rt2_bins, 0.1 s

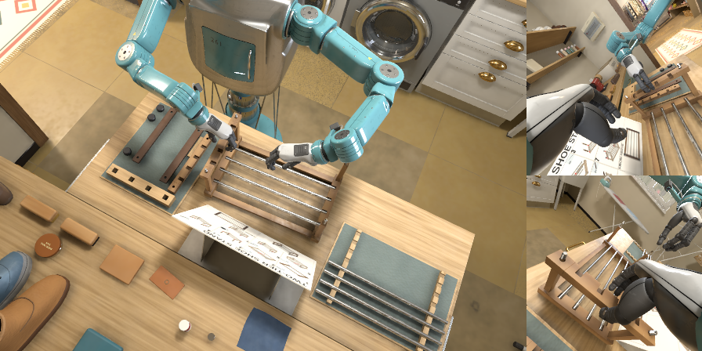R 443 121 184, -1 0 -100, 0 100 0, 37, tips 15 21 125, 21 73 126, 4 73 126. L 490 335 282, 11 -28 -96, -36 89 -30, 21, tips 15 -29 124, 21 -65 125, 4 -65 125. Base. Camera 993 442 1271, -41 -12 -90, -39 92 5

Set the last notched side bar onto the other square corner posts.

0 130 118 133 129 127 123 157 128 128 128 128 128 128 128 128 128 128 116 128 130 128 143 159 128 128 128 128 128 128 128 128 128 128 128 128
